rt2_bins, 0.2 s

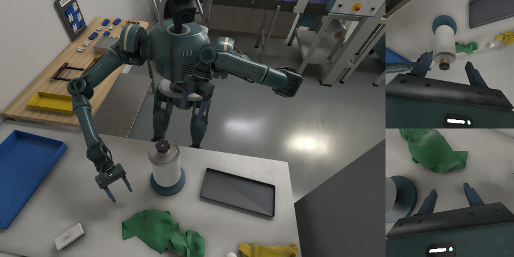R 637 -107 71, 44 50 -74, 75 -66 0, 64. L 360 132 369, 48 -15 -86, 52 84 15, 80. Base. Camera 872 226 938, -60 -10 -80, -20 98 3

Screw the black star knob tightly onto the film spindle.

0 126 112 128 128 128 122 106 128 128 128 128 128 128 70 128 128 134
